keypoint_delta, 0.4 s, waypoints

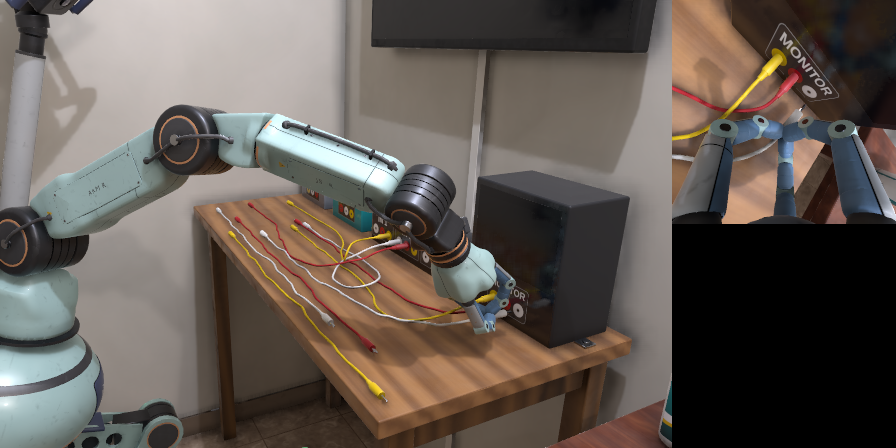R 239 397 760, 51 81 30, 65 -13 -75, 0, tips 0 -8 133, 5 3 131, -7 7 134. Base. Camera 436, 0 31 95, 100 -1 0

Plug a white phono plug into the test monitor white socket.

R505506502497500503503499496t500515489i485491487m519487482 B500500500
